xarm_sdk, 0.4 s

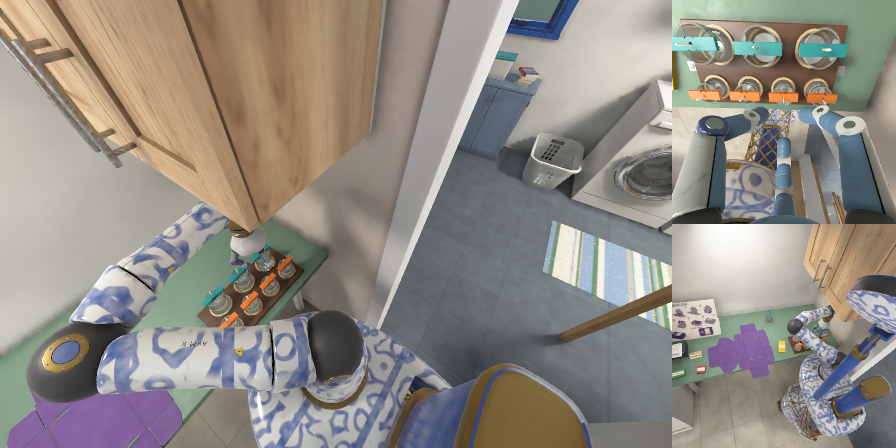R 395 -88 967, 0 0 -100, -46 -89 0, 40, tips 0 -28 146, 24 14 146, -24 14 146. Base. Head -54 50. Camera -15 89 1593, 38 -52 -77, -81 -59 0
arm.set_servo_cartesian([394.7, -88.1, 966.5, 180.0, 0.0, -27.6])
arm.set_gripper_position(239)
arm.move_thumb(0.0, -28.4, 146.4)
arm.move_index(23.9, 14.2, 146.3)
arm.move_middle(-24.0, 14.0, 146.4)
base.move(0.0, 0.0, 0.0)
head.move(-54.0, 50.0)

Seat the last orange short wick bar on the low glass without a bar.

finish()
